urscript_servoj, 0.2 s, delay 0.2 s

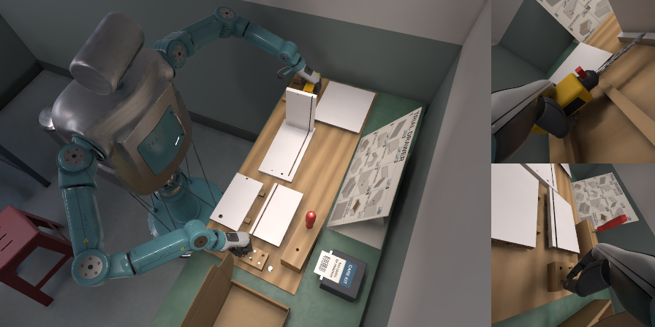R joints 75 51 -88 104 47 -46 17, 539 -201 69, 18 -18 -97, 71 71 0, 0, tips 15 38 124, 16 56 126, 6 44 69. L joints 25 79 -40 79 75 -28 3, 473 588 32, 3 9 -99, -100 -5 -4, 0, tips 20 -54 100, 21 -53 114, 5 -42 99. Torso joints 305. Base. Camera 801 -429 1172, -32 42 -85, 89 45 -11
servoj([1.3015, 0.8895, -1.5282, 1.8230, 0.8248, -0.8036, 0.2961]) # right
rq_move(255) # right
set_thumb([0.015, 0.038, 0.124]) # right
set_index([0.016, 0.056, 0.126]) # right
set_middle([0.006, 0.044, 0.069]) # right
servoj([0.4345, 1.3709, -0.6934, 1.3759, 1.3130, -0.4828, 0.0449]) # left
rq_move(255) # left
set_thumb([0.020, -0.054, 0.100]) # left
set_index([0.021, -0.053, 0.114]) # left
set_middle([0.005, -0.042, 0.099]) # left
set_torso([0.305])
set_base([0.000, 0.000, 0.0000])

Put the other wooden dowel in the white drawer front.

servoj([1.3202, 0.8974, -1.5193, 1.8406, 0.8477, -0.8252, 0.2885]) # right
rq_move(254) # right
set_thumb([0.016, 0.044, 0.123]) # right
set_index([0.017, 0.050, 0.124]) # right
set_middle([0.006, 0.044, 0.068]) # right
servoj([0.4336, 1.3741, -0.6928, 1.3788, 1.3161, -0.4826, 0.0456]) # left
set_thumb([0.025, -0.078, 0.078]) # left
set_index([0.020, -0.038, 0.106]) # left
set_middle([0.006, -0.032, 0.086]) # left
